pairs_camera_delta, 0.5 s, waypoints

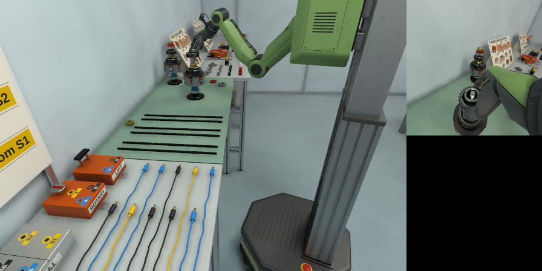R -51 -421 1232, -41 86 32, -34 -46 82, 40, tips 17 9 125, 16 83 126, 6 45 63, -10 43 56. Base. Camera 1303, -4 -86 -51

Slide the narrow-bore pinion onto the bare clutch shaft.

position x=+1 y=+28 z=+16 rotation rx=+0.0 ry=+0.0 rz=+0.1 grip=-16 thumb thumb_x=+3 thumb_y=+35 thumb_z=-7 index index_x=+2 index_y=-34 index_z=-8 middle middle_x=+0 middle_y=+0 middle_z=+0 ring ring_x=+0 ring_y=+0 ring_z=+0 | base forward=+0 left=+0 turn_left=+0.0
